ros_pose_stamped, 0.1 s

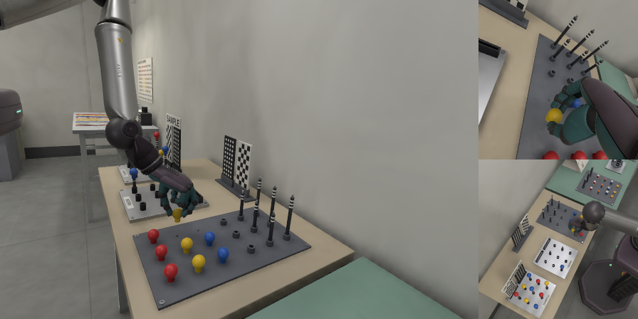R 469 31 891, 0 0 -100, 98 -19 0, 20, tips 15 30 124, 23 65 125, 6 65 125, -10 41 57, -21 41 52. Base. Camera 369 -553 1208, 40 87 -27, 91 -40 8
pose: {position: {x: 0.4691, y: 0.0309, z: 0.8908}, orientation: {x: 0.770, y: 0.638, z: 0.000, w: 0.002}}
gripper: {position: 0.0198}
thumb: {thumb_x: 0.0146, thumb_y: 0.0301, thumb_z: 0.1240}
index: {index_x: 0.0234, index_y: 0.0649, index_z: 0.1255}
middle: {middle_x: 0.0058, middle_y: 0.0649, middle_z: 0.1250}
ring: {ring_x: -0.0096, ring_y: 0.0414, ring_z: 0.0570}
little: {little_x: -0.0215, little_y: 0.0407, little_z: 0.0518}
base: {forward: 0.0000, left: 0.0000, turn_left: 0.000}

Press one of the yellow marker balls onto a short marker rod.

pose: {position: {x: 0.4768, y: 0.0890, z: 0.9212}, orientation: {x: 0.727, y: 0.687, z: 0.000, w: 0.002}}
gripper: {position: 0.0051}
thumb: {thumb_x: 0.0164, thumb_y: 0.0542, thumb_z: 0.1150}
index: {index_x: 0.0215, index_y: 0.0513, index_z: 0.1213}
middle: {middle_x: 0.0052, middle_y: 0.0522, middle_z: 0.1200}
ring: {ring_x: -0.0104, ring_y: 0.0421, ring_z: 0.0564}
little: {little_x: -0.0215, little_y: 0.0417, little_z: 0.0508}
base: {forward: -0.0001, left: -0.0001, turn_left: 0.000}
